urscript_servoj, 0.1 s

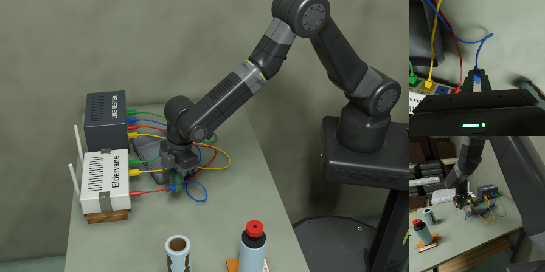R joints -38 52 71 3 49 -13, 582 331 85, 9 12 -99, -76 65 1, 14. Torso joints 481. Base. Camera 345 1195 939, 14 -78 -61, -98 -18 0
servoj([-0.6568, 0.9047, 1.2346, 0.0481, 0.8568, -0.2347])
rq_move(223)
set_torso([0.481])
set_base([0.000, 0.000, 0.0000])

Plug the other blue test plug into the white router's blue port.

servoj([-0.6052, 0.9382, 1.1880, -0.0052, 0.8585, 0.0320])
rq_move(255)
